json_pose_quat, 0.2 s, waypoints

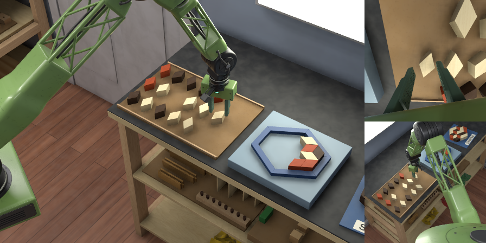R 861 19 54, 0 -1 -100, -66 75 -1, 45. Base. Camera 121 -1264 1485, 30 64 -70, 89 -46 -4
{"arm": {"position": [0.861, 0.019, 0.054], "rotation": [0.001, -0.351, 0.936, -0.004], "gripper": 0.045}, "base": [0.000, 0.000, 0.000]}

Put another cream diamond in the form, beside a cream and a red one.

{"arm": {"position": [0.860, 0.023, 0.052], "rotation": [0.002, -0.354, 0.935, 0.001]}}
